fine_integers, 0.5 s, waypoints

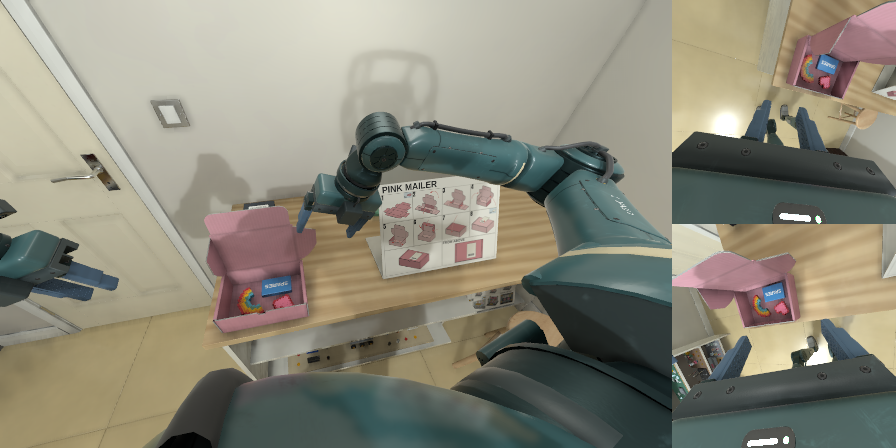R 414 -158 1111, 31 27 -91, -20 -92 -34, 98. L 458 239 1096, 15 -30 -94, -17 -95 27, 36. Base. Head -25 42. Camera 105 -34 1422, 67 -31 -67, -42 -91 0
41401,-15815,111055,-27779,3579,-3940,9812,45822,23883,109616,28288,-2115,2547,3600,0,0,0,-4365,7323

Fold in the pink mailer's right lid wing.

41395,-15882,111047,-27775,3581,-3936,9812,45812,23818,109642,28293,-2116,2557,3600,68,1405,-282,-4365,7320
